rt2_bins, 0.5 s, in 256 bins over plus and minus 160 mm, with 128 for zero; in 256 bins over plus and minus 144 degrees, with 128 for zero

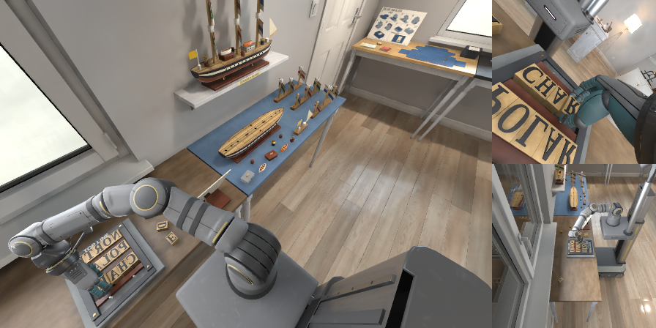R 370 314 47, 0 0 -100, -100 0 0, 34, tips 13 16 104, 18 62 105, 3 62 105. Base. Head -48 50. Camera -8 102 696, 43 -49 -76, -75 -67 0

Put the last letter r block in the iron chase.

0 128 127 127 128 128 128 134 127 118 129 128 135 129 128 134 129 128 128 128 128 128
